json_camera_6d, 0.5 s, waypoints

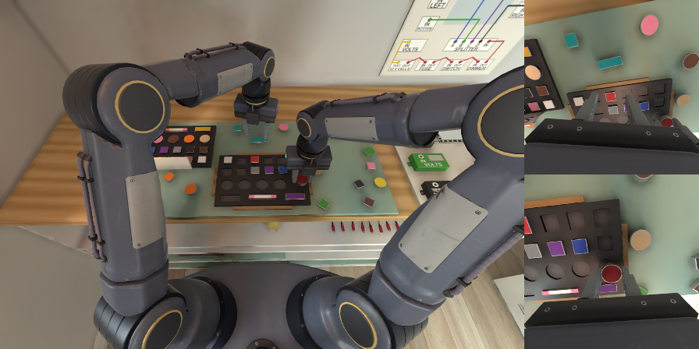R 117 10 663, 0 55 83, 100 -1 0, 34. L -16 -124 684, 0 55 83, 97 19 -12, 48. Base. Head -1 56. Camera 611, 0 -55 -83
{"right": {"position": [0.117, 0.010, 0.663], "rotation": [-0.008, -0.835, 0.551, 1.000, -0.008, 0.002], "gripper": 0.034}, "left": {"position": [-0.016, -0.124, 0.684], "rotation": [0.224, -0.812, 0.539, 0.975, 0.187, -0.122], "gripper": 0.048}, "base": [0.000, 0.000, 0.000], "head": [-0.014, 0.986]}

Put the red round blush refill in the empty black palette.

{"right": {"position": [0.109, 0.012, 0.667], "rotation": [-0.007, -0.835, 0.549, 1.000, -0.005, 0.006], "gripper": 0.028}, "left": {"position": [-0.020, -0.132, 0.688], "rotation": [0.248, -0.807, 0.536, 0.969, 0.208, -0.135], "gripper": 0.048}, "base": [0.000, 0.000, 0.000], "head": [-0.013, 0.985]}
